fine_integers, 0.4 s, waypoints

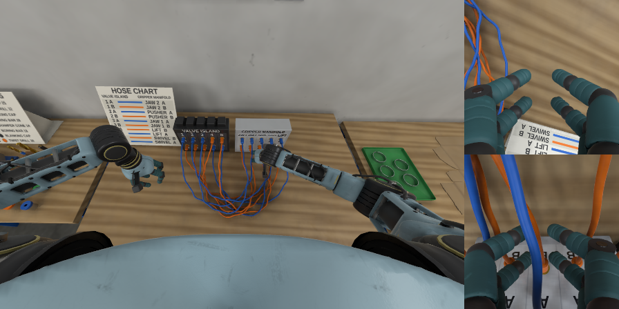R 499 -139 906, 48 -1 -88, 2 100 0, 15, tips 19 -17 130, 19 14 130, -19 16 130, -19 -17 130. L 328 287 1051, 0 0 -100, -34 94 0, 22, tips 19 19 131, 19 -19 131, -19 -19 131, -19 19 131. Base. Head 0 60. Camera 120 1 1575, 51 0 -86, 0 -100 0
49919,-13946,90588,253,26443,-83,1491,1877,-1714,13022,1857,1397,12986,-1857,1614,13021,-1857,-1654,13008,32785,28666,105120,-5457,30924,-52,2197,1858,1887,13132,1857,-1931,13104,-1857,-1927,13095,-1857,1932,13093,0,0,0,17,10387

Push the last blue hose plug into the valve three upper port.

48221,-14057,93655,214,26463,-49,2391,1876,-2034,13095,1857,2035,13146,-1857,2615,13221,-1857,-2554,13208,32767,28643,105129,-5455,30917,-37,2216,1867,1922,13131,1857,-2029,13147,-1857,-1920,13100,-1857,1962,13098,7,-1,-3,20,10385
